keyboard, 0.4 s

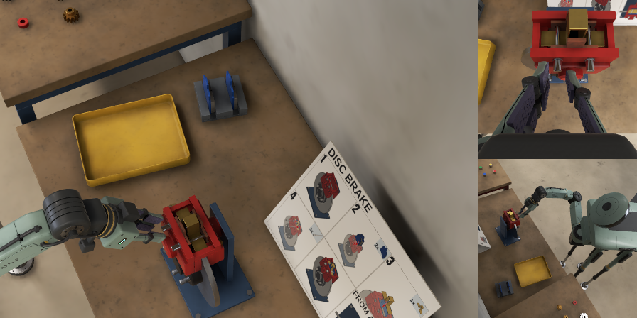R -143 1439 680, 54 80 26, 44 0 -90, 24. Base. Camera 1722, 2 86 51, 100 -2 0

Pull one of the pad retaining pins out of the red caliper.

> d5 f7 w2
